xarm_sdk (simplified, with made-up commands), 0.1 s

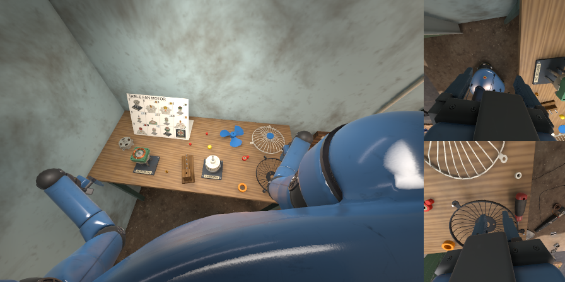R 324 -589 908, 0 0 -100, -42 -91 0, 36. L 469 454 993, 0 0 -100, 70 -71 0, 94. Base. Camera 95 -24 1757, 50 -19 -84, -35 -94 0
right.set_servo_cartesian([324.4, -589.5, 908.4, 179.9, 0.1, -24.9])
right.set_gripper_position(323)
left.set_servo_cartesian([468.9, 454.1, 992.9, -180.0, -0.3, 44.7])
left.set_gripper_position(850)
base.move(0.0, 0.0, 0.0)

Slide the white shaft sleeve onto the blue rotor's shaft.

base.move(7.7, -3.3, -0.6)
